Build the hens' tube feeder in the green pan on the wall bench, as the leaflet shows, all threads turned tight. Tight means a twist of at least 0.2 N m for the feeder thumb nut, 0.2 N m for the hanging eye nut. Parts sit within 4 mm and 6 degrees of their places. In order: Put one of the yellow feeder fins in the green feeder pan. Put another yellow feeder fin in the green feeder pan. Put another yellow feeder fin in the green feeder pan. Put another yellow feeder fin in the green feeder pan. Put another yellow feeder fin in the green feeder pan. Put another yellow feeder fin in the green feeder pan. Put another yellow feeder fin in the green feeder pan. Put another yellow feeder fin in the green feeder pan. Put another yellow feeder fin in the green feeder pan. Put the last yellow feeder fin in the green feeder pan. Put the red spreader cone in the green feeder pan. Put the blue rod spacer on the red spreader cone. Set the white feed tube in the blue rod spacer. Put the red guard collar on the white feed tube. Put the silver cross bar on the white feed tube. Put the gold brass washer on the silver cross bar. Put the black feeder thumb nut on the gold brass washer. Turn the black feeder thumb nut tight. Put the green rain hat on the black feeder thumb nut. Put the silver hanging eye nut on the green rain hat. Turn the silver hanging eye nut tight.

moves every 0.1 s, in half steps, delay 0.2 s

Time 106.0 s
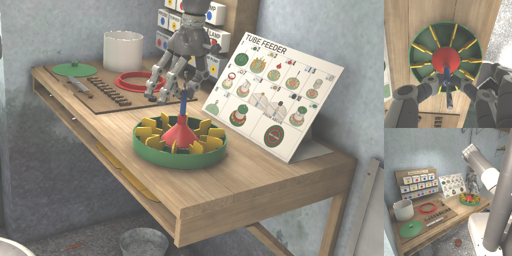C523 R503603558497600497422495438009t500481675i530594677m500514677r470595676e417506595

Rt500496500m500503500
Rt500495500m500503500
Rt500494500i500515492m500507500r500514493
Rt500497500i500517491m500506500r500520489
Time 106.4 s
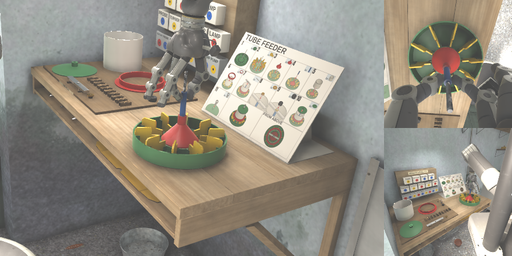C523 R503604558497600497422495438015t500479675i530594677m500517678r470595676e417506595

R500488500i500517490r500522486
R500470498i500516489r500516489
R500444500i500514489r500512491
R500422500i500511491r500508494
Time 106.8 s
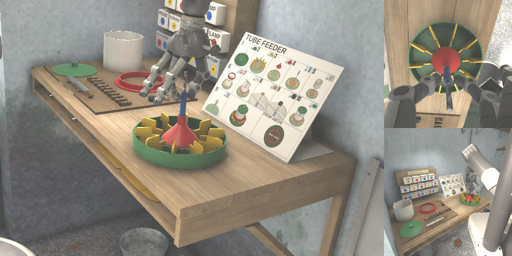C523 R503602558497600497422495438025t500475675i530611668m500523678r470614665e417505595

R500414502
R497422506
R490440529500498500500t500491500m500509500
R476462563500494498500t500482500i500501499m500517500e460476534
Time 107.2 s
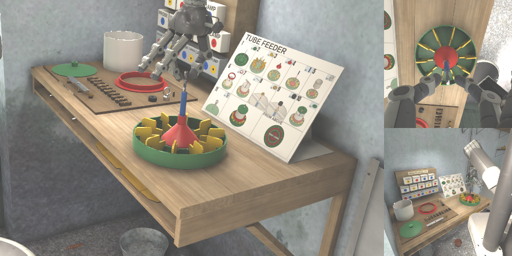C523 R503585558497600497422496438025t500475675i530623658m500523678r470624657e413498593

R465480596498492498500t500475500m500525500e447476553
R460492615496490497500t500471500m500528500
R457504619496488497500t500470500m500529500
R455512619496488497500t500472500m500528500
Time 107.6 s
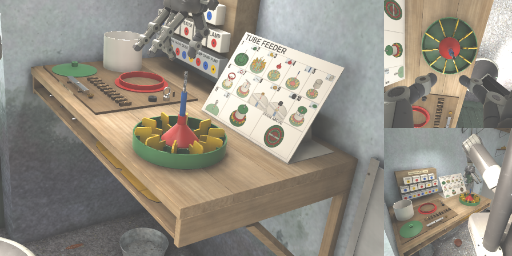C523 R497577574499600496425497434060t500458676i530624657m500541678r470624657e401492603

R455514621498490498500t500473500m500528500
R457514621499488496500t500469499m500523501
R457516619499486496500t500478499m500519499
R457516621499486496500t500486499
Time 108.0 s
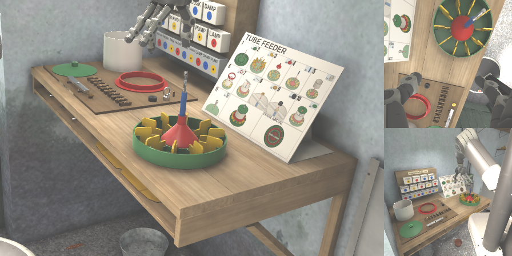C523 R487580601503600494431497428127t500426677i530625657m500576679r470624657e387490614

R457518621499484496500
R457518621499478496500
R457520619499476496500
R460520617499478496500
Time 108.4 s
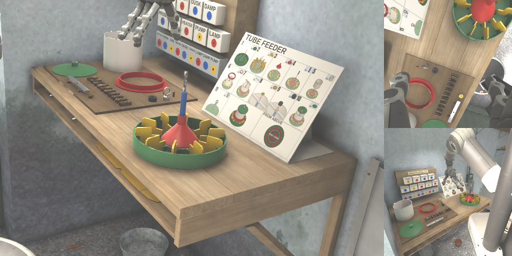C523 R478584628507599493441499420152t500407676i530625657m500590678r470624657e376490622

R459522619501482496500
R457522619500484498500e470528540
R458520617500484498500
R457520619501486496500
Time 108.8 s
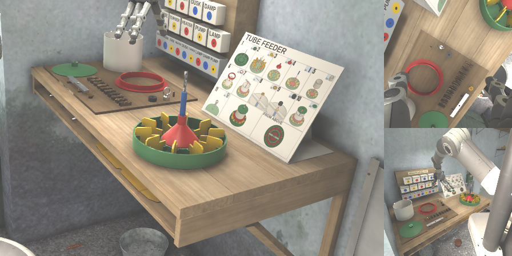C523 R469588655512599493454499411152t500407676i530625657m500590678r470624657e369495631

R457520619501486496500
R457518619501486496500
R457520619501486496500
R457520619503486496500
